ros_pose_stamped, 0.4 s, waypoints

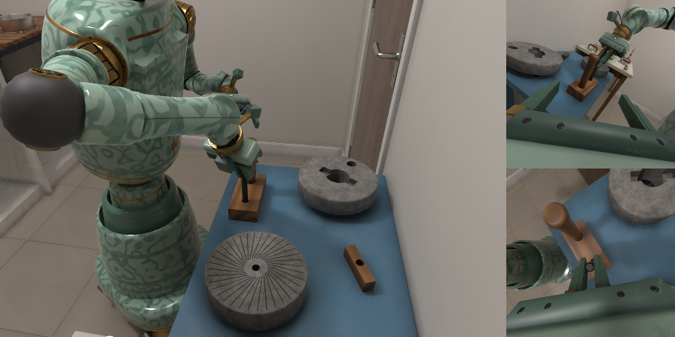R 412 -191 118, 14 42 -90, 95 -31 0, 13. L 339 25 129, 41 -90 -15, -89 -43 17, 110. Camera 575 -841 599, -17 80 -57, 98 20 -2
right_pose: {position: {x: 0.4124, y: -0.1906, z: 0.1176}, orientation: {x: -0.789, y: -0.571, z: -0.186, w: 0.132}}
right_gripper: {position: 0.0131}
left_pose: {position: {x: 0.3386, y: 0.0254, z: 0.1290}, orientation: {x: 0.670, y: -0.355, z: 0.516, w: 0.399}}
left_gripper: {position: 0.1100}

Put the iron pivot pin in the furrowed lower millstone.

right_pose: {position: {x: 0.4183, y: -0.2088, z: 0.1572}, orientation: {x: -0.844, y: -0.486, z: -0.197, w: 0.112}}
right_gripper: {position: 0.0000}
left_pose: {position: {x: 0.3382, y: 0.0254, z: 0.1290}, orientation: {x: 0.670, y: -0.355, z: 0.516, w: 0.398}}
